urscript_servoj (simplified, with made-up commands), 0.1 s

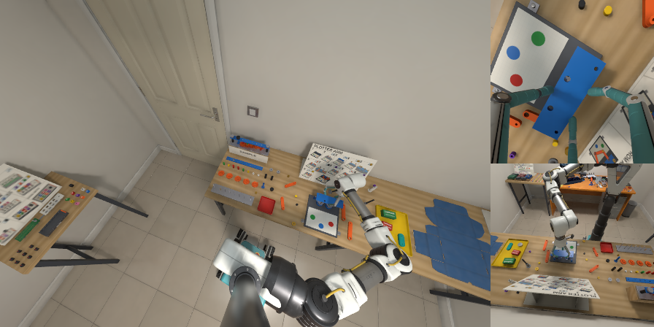R joints 66 47 -82 87 74 -80 31, 615 -323 902, -1 0 -100, 99 15 -1, 66, tips 0 -44 200, 32 19 199, -31 19 199. Torso joints 486. Base. Camera 37 21 1995, 44 24 -87, 47 -88 -1
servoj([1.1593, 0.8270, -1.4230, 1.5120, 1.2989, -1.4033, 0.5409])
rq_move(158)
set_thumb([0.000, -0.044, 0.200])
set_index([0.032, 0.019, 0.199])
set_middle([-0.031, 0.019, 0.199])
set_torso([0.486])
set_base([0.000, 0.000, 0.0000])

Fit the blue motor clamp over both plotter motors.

servoj([1.1305, 0.8114, -1.4300, 1.4957, 1.2796, -1.3740, 0.5446])
rq_move(181)
set_thumb([0.000, -0.028, 0.197])
set_index([0.029, 0.009, 0.198])
set_middle([-0.027, 0.007, 0.197])
set_base([0.000, 0.000, 0.0004])
